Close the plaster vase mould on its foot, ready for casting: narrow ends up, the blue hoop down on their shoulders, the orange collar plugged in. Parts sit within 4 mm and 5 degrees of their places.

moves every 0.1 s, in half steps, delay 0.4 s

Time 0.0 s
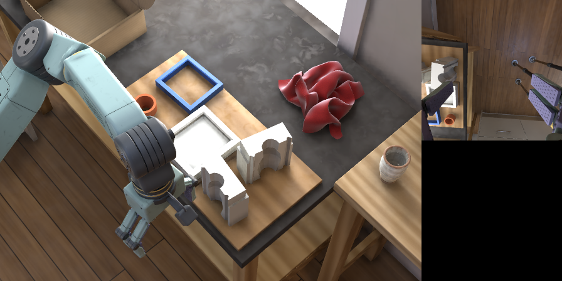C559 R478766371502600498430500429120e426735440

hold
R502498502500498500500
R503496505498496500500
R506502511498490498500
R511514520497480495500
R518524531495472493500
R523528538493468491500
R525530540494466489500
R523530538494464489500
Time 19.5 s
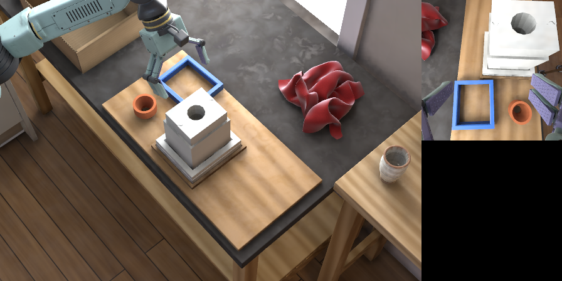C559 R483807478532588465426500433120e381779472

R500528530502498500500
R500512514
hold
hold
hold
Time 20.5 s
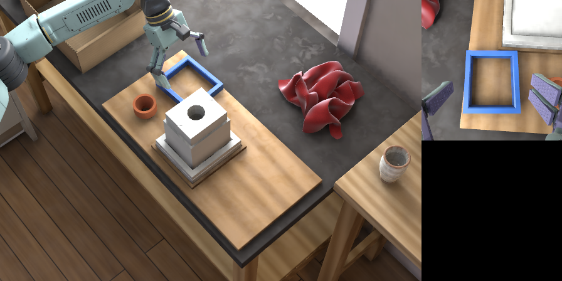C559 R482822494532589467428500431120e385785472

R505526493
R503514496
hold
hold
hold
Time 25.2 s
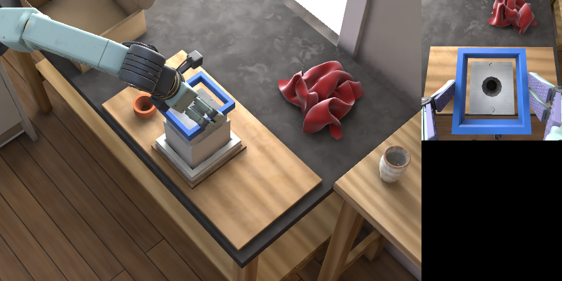C559 R490792450535589529565500424109e387750467

R498518500
R500522500
R500526500
R500528500
R500524500
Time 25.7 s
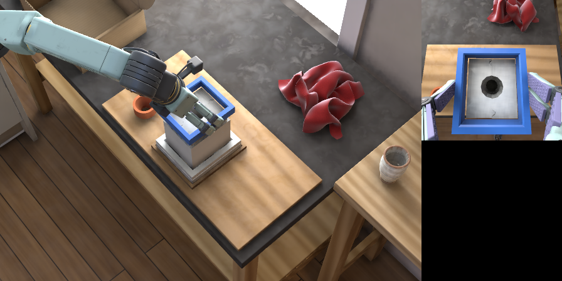C559 R490796450535589529565500424109e386752468

R500518500
R500510498
hold
hold
R500504500500500500511
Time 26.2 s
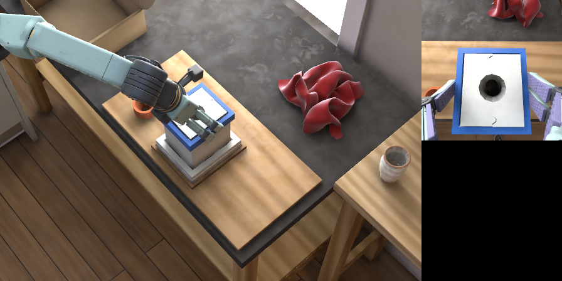C559 R490803450535589529565500424109e386755468

hold
hold
hold
hold
hold
R498492498
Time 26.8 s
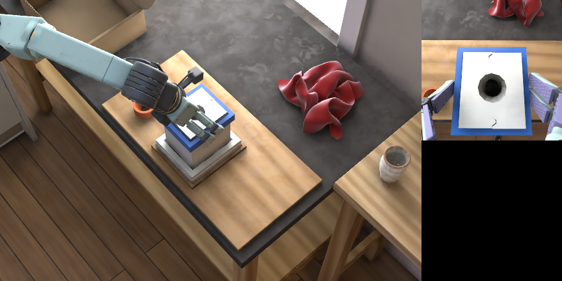C559 R490804450535589530565500424116e386756469

R497480495
R493466495
R491456493
R484456498
R472470510500498502500
R456484528
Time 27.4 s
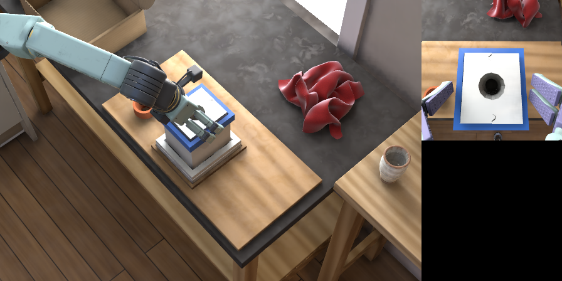C559 R490801449535589530565500424120e386755468

R435492547500496500500
R423496558500494500500
R416498563500494500500
R418504561500494500500e409526499
R421514559500494502500e413534498
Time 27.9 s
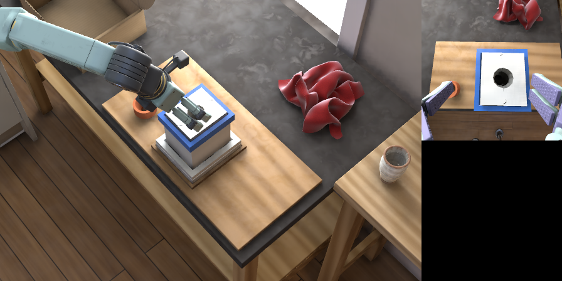C559 R482793452534589530566500425120e380751468

R430536552500494502500e426538495
R450564535500494500500e444540496
R473586520500492500500
R491588509
R496576501502496502500
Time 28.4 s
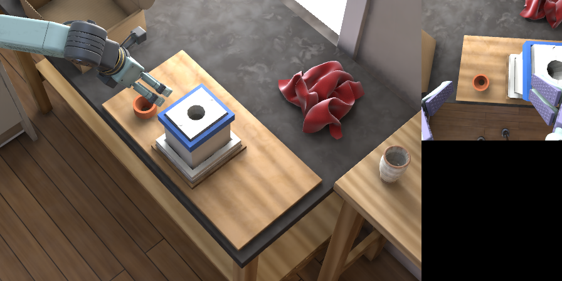C559 R460794468533589532570500428120e356757469

R498552500
R500528498500498500500
hold
R500502500
hold
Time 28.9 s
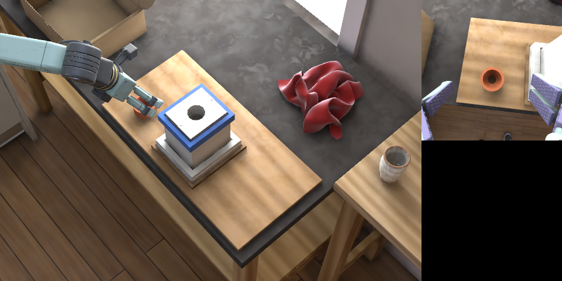C559 R455815472531589534573501432120e347767469

hold
R502512502500500500460
R505524507500500500460
R509536509500500500460
R509542509500500500460
R507538507500500500464
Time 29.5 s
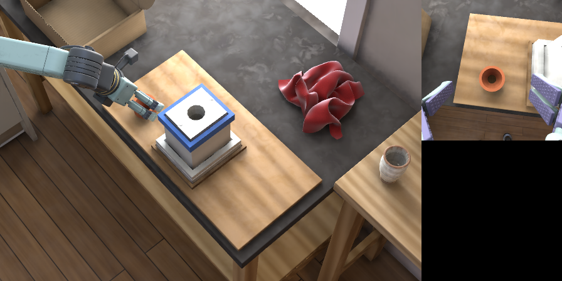C559 R455817472531589534573500432120e347768469

R505526505
R504514503
hold
hold
hold
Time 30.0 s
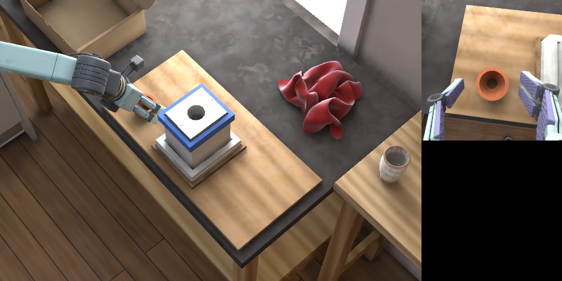C559 R457826474531589534573500432088e349773470

hold
hold
R500500500500500500469
hold
hold
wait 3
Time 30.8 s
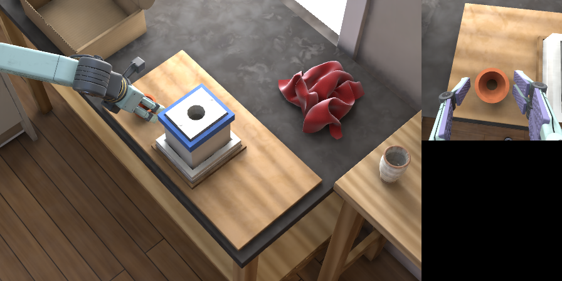C559 R457828475531589534573500432073e349774470

hold
hold
R500492500
R500478500
R500452500500502500500
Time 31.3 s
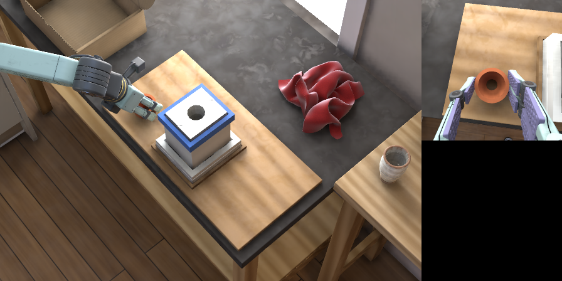C559 R457828475531589534573500432054e349774470

R500424500500506500500
R500404500500510500500
R500392500500512500500
R505392495500512500500
R518394488500514500500
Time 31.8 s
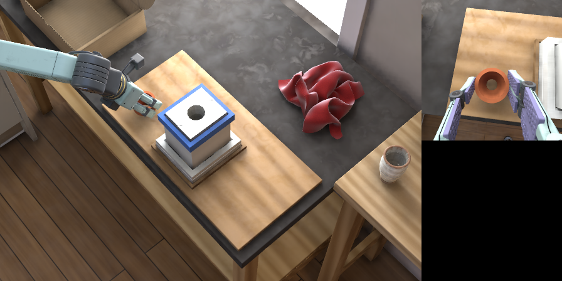C559 R457823475531589533573500432054e349771470

R539410471500516500500
R561440452500516500500
R578468439502514500500
R587486432500514500500
R586498434500514500500
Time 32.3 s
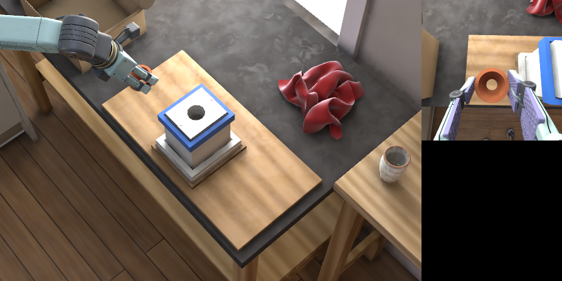C559 R459795473535589530565500424054e350759468

R580500439500512498500e585494498
R566500447500510498500
R546500462500508498500
R525500479
R509500493
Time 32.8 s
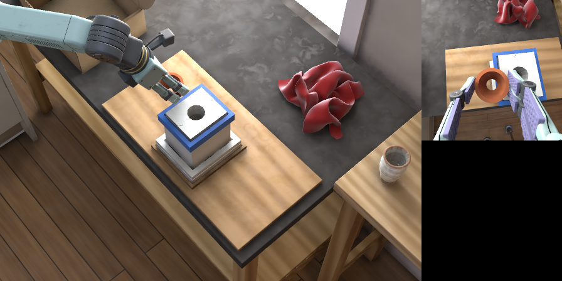C559 R478786458537589525554501416054e371751468

hold
hold
R500512500
R500522502
R500526502
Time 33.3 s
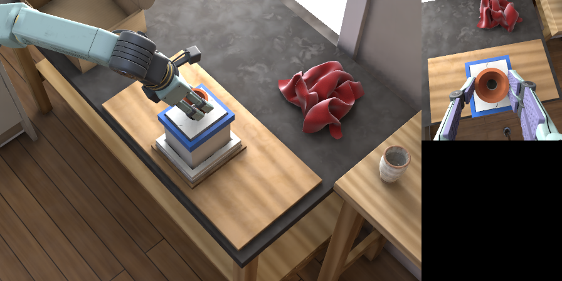C559 R489786449540589523550501413054e383750467

R500520500
R500518498
R500516500
R500510500
hold
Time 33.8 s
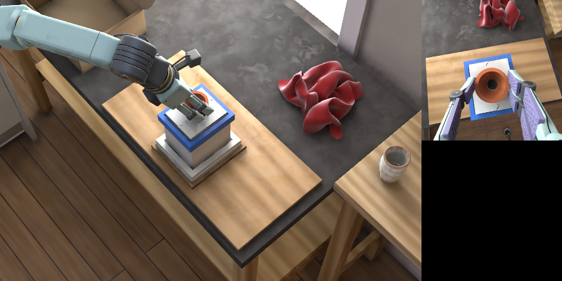C559 R489790449540589523550501413054e382752468

hold
R500502500500500500520
hold
hold
hold
hold
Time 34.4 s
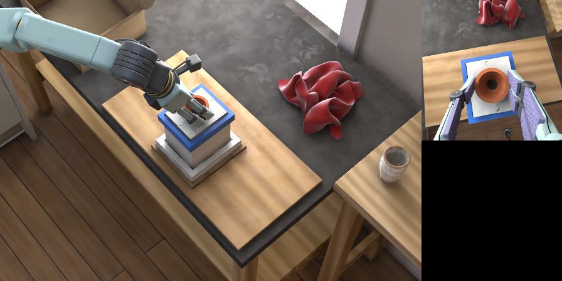C559 R489793449540589523550500413054e382753468

hold
R498494500
R494484497
R489468494
R481450489
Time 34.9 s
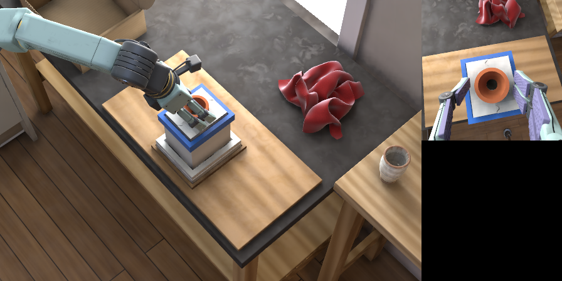C559 R489793449540589523549500413074e382753468

R470438484
R457432476
R450436470
R450444470
R459460476
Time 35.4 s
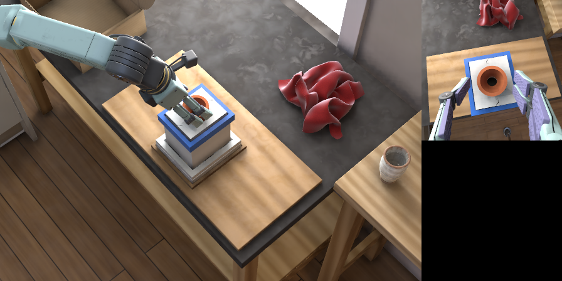C559 R487787448540589523549500413074e381750468

R472476484
R483486491
hold
hold
hold
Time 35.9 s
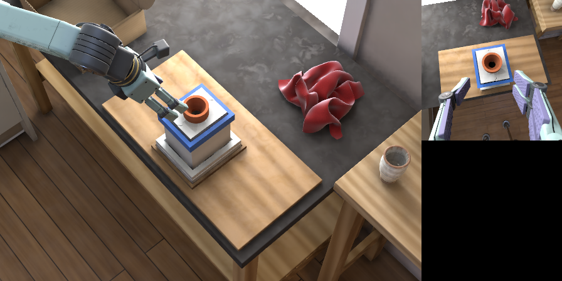C559 R475771441540589523549500413074e373743465

hold
hold
hold
hold
hold
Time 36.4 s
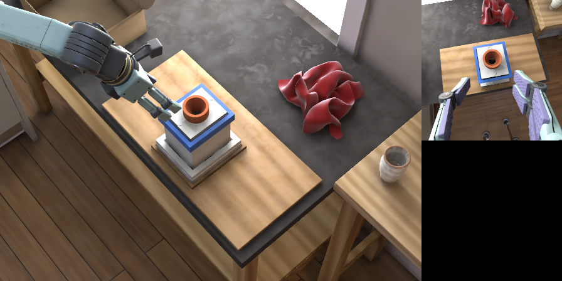C559 R473770440540589523550500413074e371742465

hold
hold
hold
hold
hold
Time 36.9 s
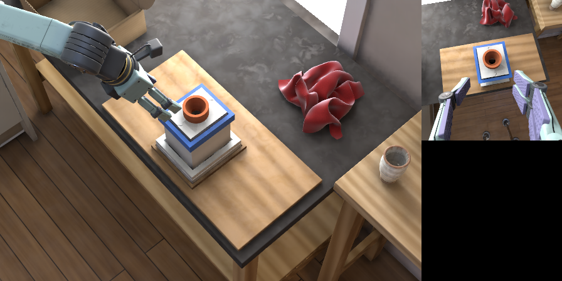C559 R473770440540589523550500413074e371742465

hold
hold
hold
hold
hold
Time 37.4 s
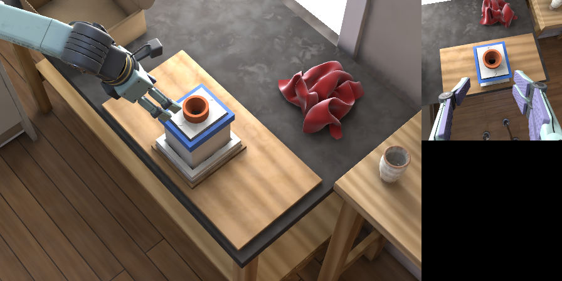C559 R473770440540589523550500413074e371742465

done
